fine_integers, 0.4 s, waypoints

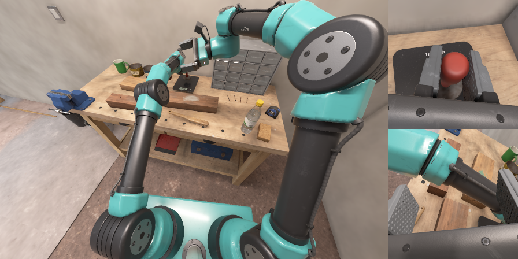R 627 117 1241, -1 96 -28, 84 16 52, 94. L 987 170 1009, 81 -40 -44, -44 -90 0, 27. Camera 44 8 1494, 61 7 -79, 11 -99 0
62653,11732,124124,-10133,-18778,-13949,9400,98725,16981,100894,24133,-5559,15095,2722

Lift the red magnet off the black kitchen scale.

62642,11736,124153,-10134,-18779,-13951,9400,98362,17129,104584,24079,-5645,15065,0
